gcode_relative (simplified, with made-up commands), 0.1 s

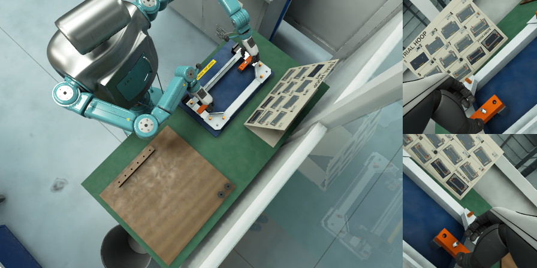R 455 109 90, 0 0 -100, 99 -15 0, 33, tips 15 22 123, 22 70 125, 5 72 125. L 502 437 90, 0 0 -100, -99 14 0, 34, tips 15 -22 124, 21 -72 126, 4 -71 125. Base. Camera 671 -248 1201, -13 19 -97, 83 56 0

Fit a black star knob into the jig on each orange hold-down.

T1 G91 G1 X-0.1 Y-0.2 Z4.5 A0.0 B0.0 C0.0 S48.0
T1 M100 (index) -0.2 -0.3 -1.0
T2 G91 G1 X0.2 Y-0.5 Z4.5 A0.0 B0.0 C0.0 S49.2
